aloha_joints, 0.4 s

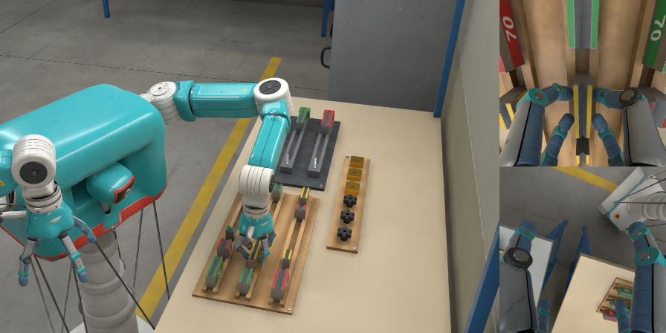R joints 115 81 -76 108 123 -105 -34, 375 -294 1145, 0 -1 -100, 0 100 -1, 126, tips 0 -73 123, 72 0 123, 0 72 123, -72 0 123. L joints 96 48 -88 96 -79 78 -44, 479 149 906, -1 -1 -100, -33 -94 1, 35, tips 0 23 123, 24 0 123, 0 -24 123, -25 0 123. Torso joints 385. Base. Camera 1140 -657 1871, -53 63 -56, 77 64 0
[1.671, 0.834, -1.534, 1.668, -1.383, 1.353, -0.768, 0.27, 0.000, 0.023, 0.123, 0.024, 0.000, 0.123, 0.000, -0.024, 0.123, -0.025, 0.000, 0.123, 2.003, 1.416, -1.323, 1.893, 2.143, -1.825, -0.590, 1.00, 0.000, -0.073, 0.123, 0.072, 0.000, 0.123, 0.000, 0.072, 0.123, -0.072, 0.000, 0.123, 0.385, 0.000, 0.000, 0.000]

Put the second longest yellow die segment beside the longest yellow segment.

[1.670, 0.834, -1.534, 1.668, -1.384, 1.352, -0.767, 0.16, 0.000, 0.015, 0.121, 0.013, 0.000, 0.120, 0.000, -0.013, 0.120, -0.014, 0.000, 0.120, 2.003, 1.416, -1.323, 1.894, 2.143, -1.825, -0.590, 1.00, 0.000, -0.073, 0.123, 0.072, 0.000, 0.123, 0.000, 0.072, 0.123, -0.072, 0.000, 0.123, 0.385, 0.000, 0.000, 0.000]
